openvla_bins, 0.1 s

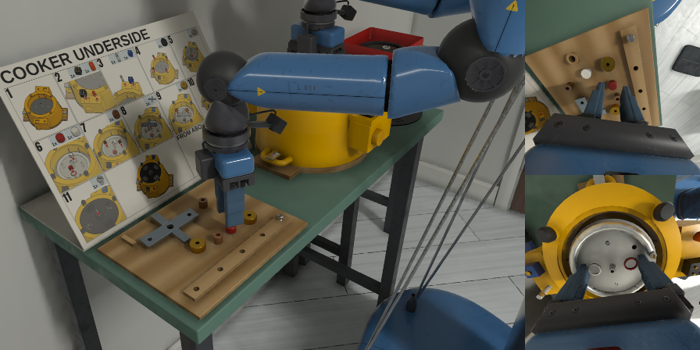R 106 -180 1012, 1 84 54, 79 33 -52, 87. L -52 57 795, 0 84 54, 39 50 -77, 30. Base. Camera 520, 0 -84 -54

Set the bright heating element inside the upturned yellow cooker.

128 130 129 128 128 128 210 128 128 128 128 128 128 81 128 128 128
